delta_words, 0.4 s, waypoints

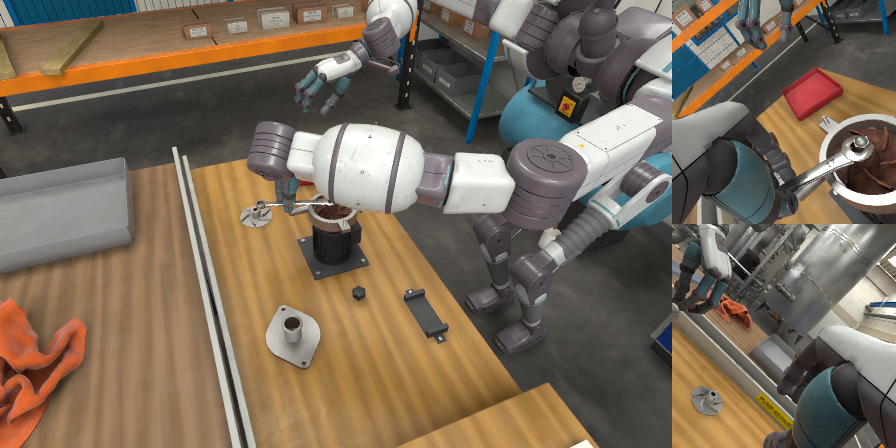R -47 570 1078, -44 89 -9, -75 -43 -51, 46, tips 21 25 153, 30 91 154, 5 91 155. L -100 636 758, -2 100 4, 15 4 -99, 10, tips 21 -44 153, 31 -73 155, 5 -74 155. Base. Camera 1528, 1 68 73, 100 -2 0

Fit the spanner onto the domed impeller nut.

R up 1 near 1 tipaway 0 open 1t500500500i500500500m500499500 L right 7 near 22 ccw 12 close 10t502483495i499510497m500505498 B500500500
